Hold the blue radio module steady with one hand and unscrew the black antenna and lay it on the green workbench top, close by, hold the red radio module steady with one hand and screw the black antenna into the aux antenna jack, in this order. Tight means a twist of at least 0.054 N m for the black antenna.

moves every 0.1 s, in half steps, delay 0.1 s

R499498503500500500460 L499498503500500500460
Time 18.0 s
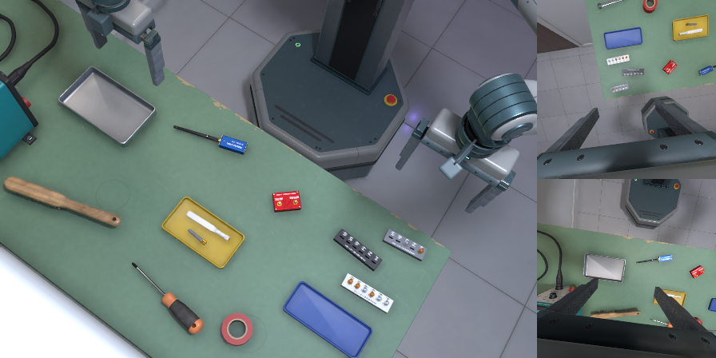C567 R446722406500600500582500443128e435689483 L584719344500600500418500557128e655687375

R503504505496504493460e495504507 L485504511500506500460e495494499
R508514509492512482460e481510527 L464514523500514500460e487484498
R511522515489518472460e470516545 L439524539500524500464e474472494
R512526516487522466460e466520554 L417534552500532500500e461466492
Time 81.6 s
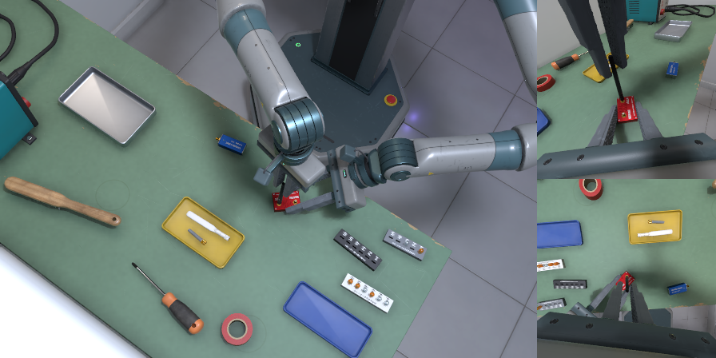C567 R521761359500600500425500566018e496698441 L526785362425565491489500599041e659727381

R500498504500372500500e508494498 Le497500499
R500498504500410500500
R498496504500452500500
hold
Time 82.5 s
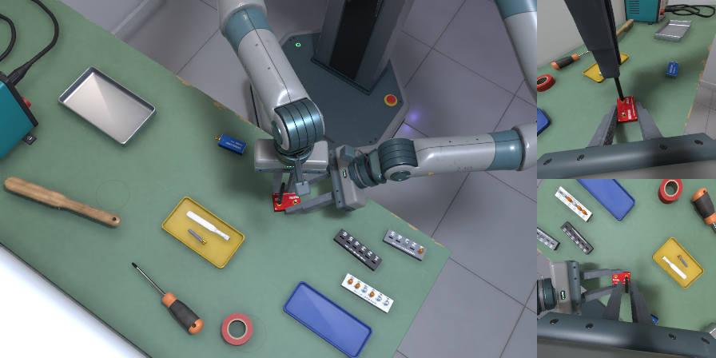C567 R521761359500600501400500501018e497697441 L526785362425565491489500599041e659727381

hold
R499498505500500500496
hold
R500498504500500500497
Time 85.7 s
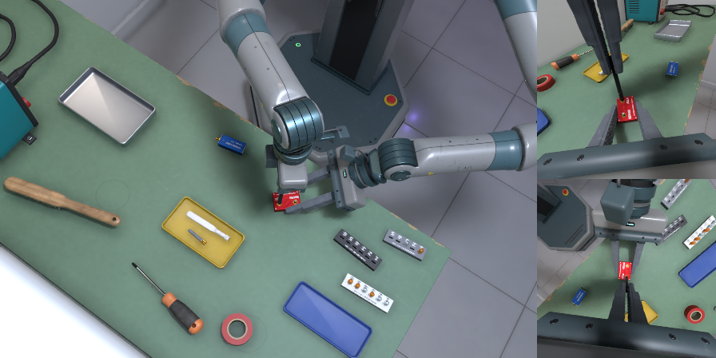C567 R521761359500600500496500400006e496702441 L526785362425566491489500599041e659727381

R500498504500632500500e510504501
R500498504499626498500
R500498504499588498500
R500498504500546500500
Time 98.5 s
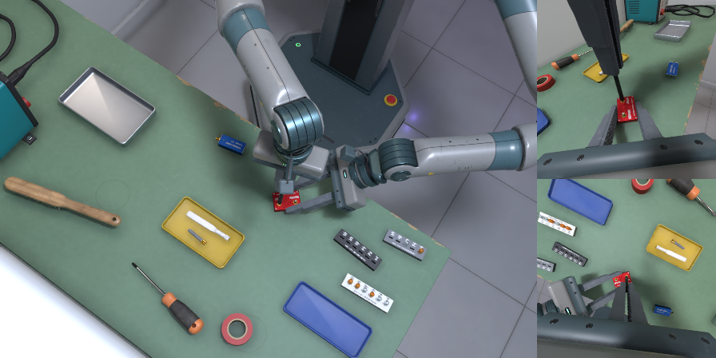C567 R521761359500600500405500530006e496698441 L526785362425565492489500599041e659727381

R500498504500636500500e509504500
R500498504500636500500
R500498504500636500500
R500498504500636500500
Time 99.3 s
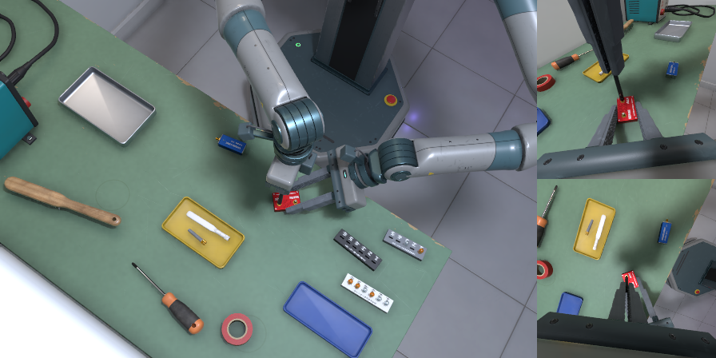C567 R521761359500600500547500588006e496699441 L526785362425565492489500599041e659727381

R500498504499636498500e507500496
R500498504499636498500
R500498504499634498500
R500498504500634500500
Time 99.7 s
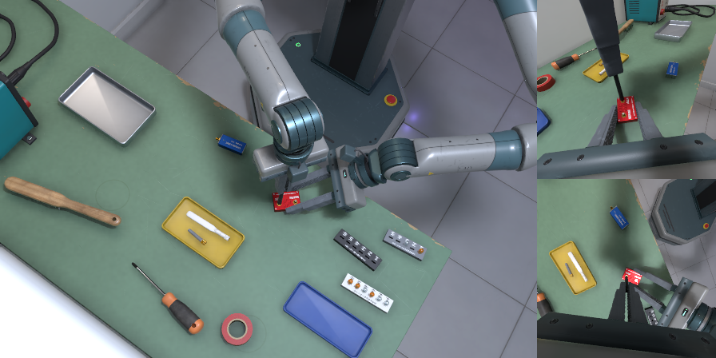C567 R521761359500600500597500526006e496700441 L526785362425565491489500599041e659727381

R500498504500636500500
R500498504500636500500
R500498504499636498500e508506498
R500498504499636498500
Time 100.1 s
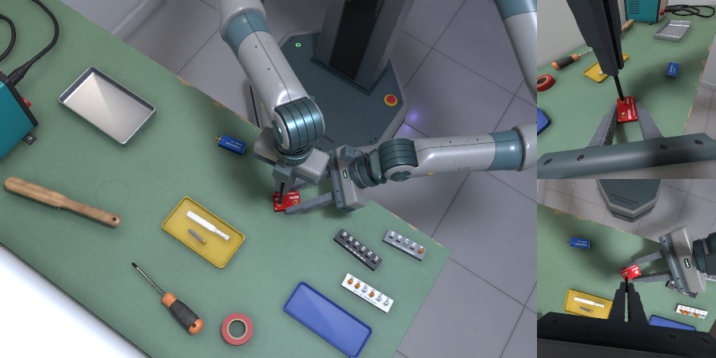C567 R521761359499600500585501447006e496701441 L526785362425565492489500599041e659727381

R500498504499636498500
R500498504500636500500
R500498504500636500500e511502499
R500498504500636500500
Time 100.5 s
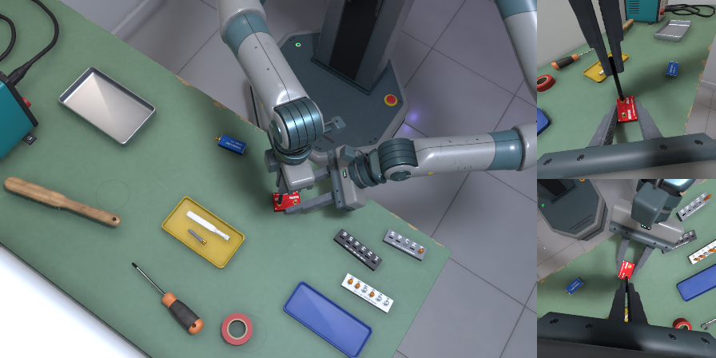C567 R521761359499600500519500402006e496702441 L526785362425565491489500599041e659727381

R500498504499636498500
R500498504499636498500
R500498504499628498500
R500498504500590500500e511500499
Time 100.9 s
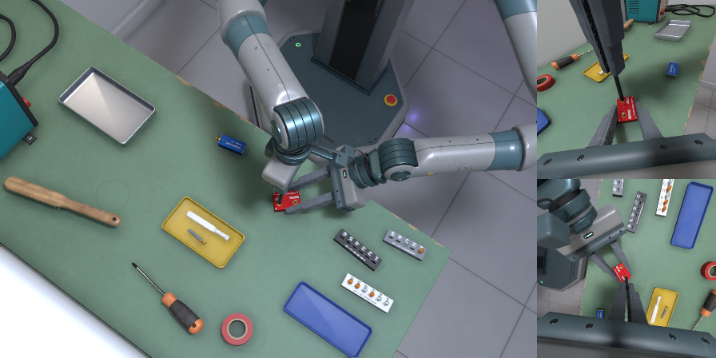C567 R521761359500600500441500419006e497703441 L526785362425565491489500599041e659727381

R500498504500546500500
hold
hold
hold
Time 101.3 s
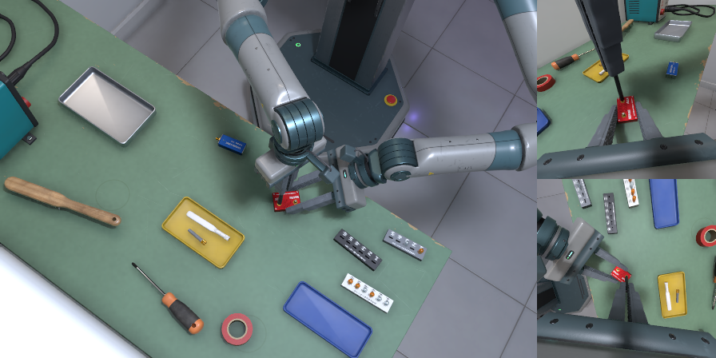C567 R521761360500600500420500440006e497703441 L526785362425565491489500599041e659727381

R500498504500500500515
R500498504500500500509
hold
hold
R499498503499492498500
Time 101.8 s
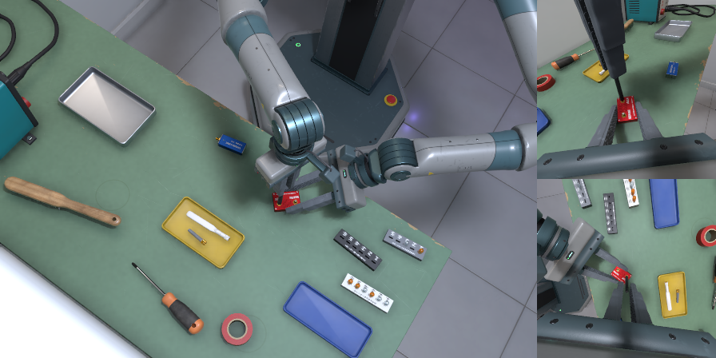C567 R521761360500600500420500440015e497703441 L526785362425565491489500599041e659727381

R499498503499454498500
R500498504500412500500
R500496504500380500500
R500496504500368500500
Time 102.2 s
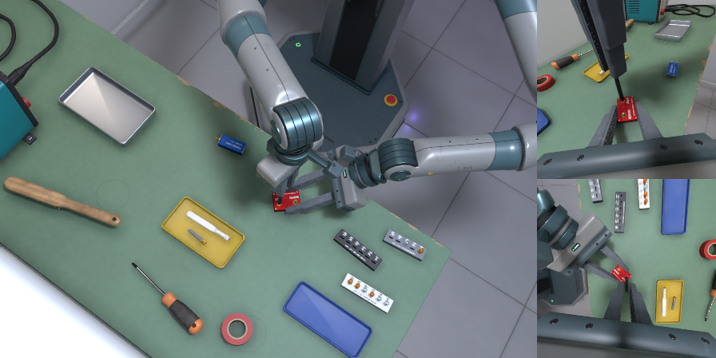C567 R521761359500600500436500423015e497703441 L526785362425565491489500599041e659727381

R500496504500364500500e506490499
R499498505500364500500
R498498504500364500500
R499498503500364500500
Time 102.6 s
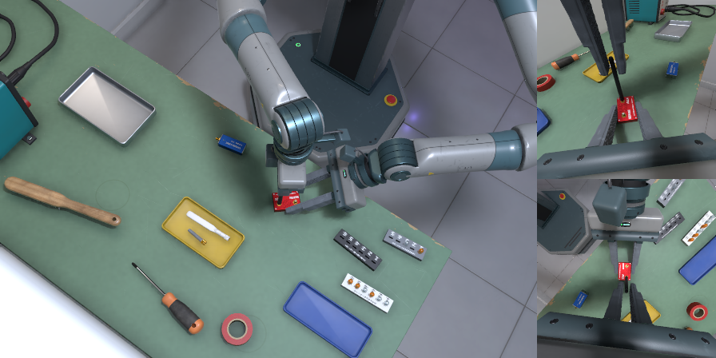C567 R521761360500600500511500401015e496702441 L526785362425565491489500599041e659727381

R499498503500364500500e510490497
R500498504500364500500
R500496504500364500500
R500496504500364500500
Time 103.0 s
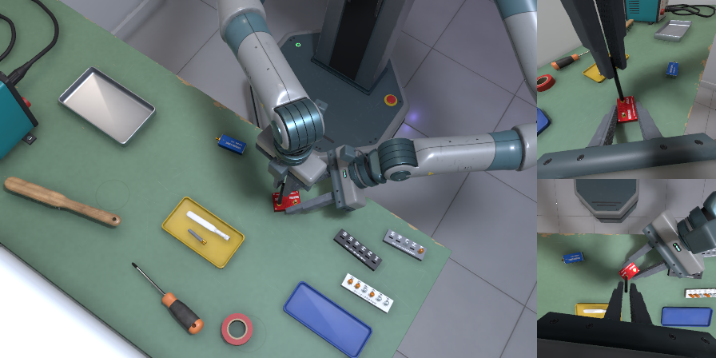C567 R521761359500600500580500441015e496701441 L526785362425565491489500599041e659727381

R500498504500364500500
R500498504500364500500e506492499
R500498504500364500500
R499496503500366500500
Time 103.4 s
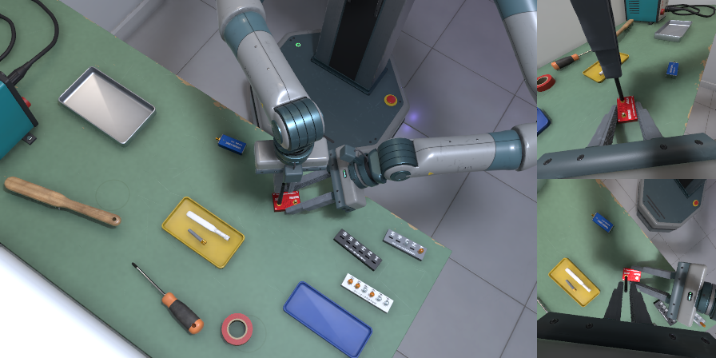C567 R522761360500600500598500519015e496701441 L526785362425565491489500599041e659727381

R499498503500366500500
R499498503500364500500
R500498504500364500500e508492498
R500498504500364500500
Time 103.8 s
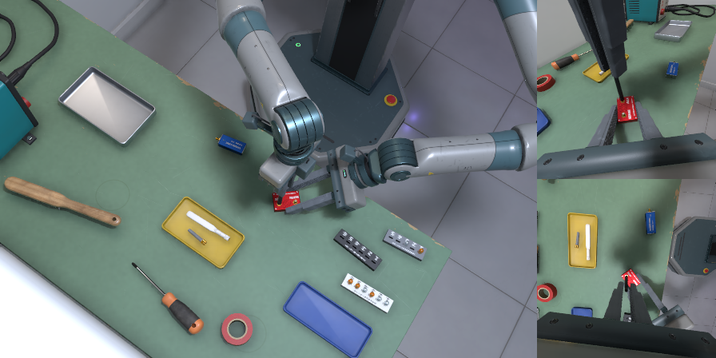C567 R521761359500600500554500584015e496700441 L526785362425565491489500599041e659727381

R499498505500364500500
R499498505500364500500
R498498504500364500500
R499498503499364498500
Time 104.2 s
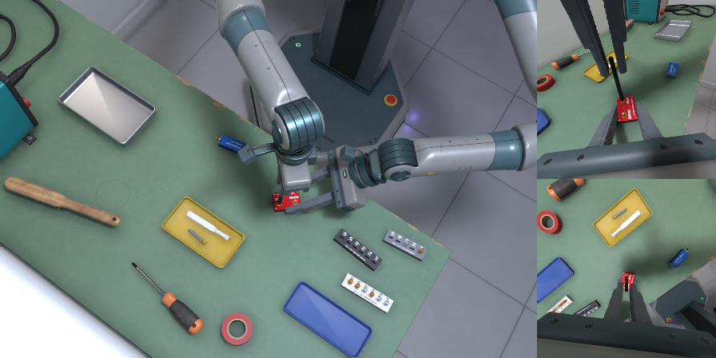C567 R521761360500600500474500597015e496699441 L526785362425565491489500599041e659727381

R500496504499364498500e505496497
R500498504500364500500
R500496504500364500500
R499498503500372500500
